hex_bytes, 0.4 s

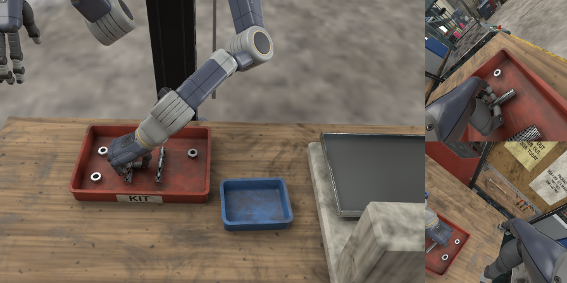R -336 443 606, 0 100 0, -2 0 -100, 96, tips 15 -12 123, 21 106 124, 4 106 125, -13 107 122, -28 104 102. L -186 757 592, 0 100 0, 100 0 -3, 3, tips 18 -33 106, 18 -58 107, 6 -44 64, -10 -41 57, -21 -41 52. Camera 756, 1 74 67, 100 -1 0

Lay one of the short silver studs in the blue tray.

7FE8038028008007FF0008008008008008008008008008008008008008008008007F681C5A280280C708FFF80080080080880E7FC8007F37FA8037F37F2800800800
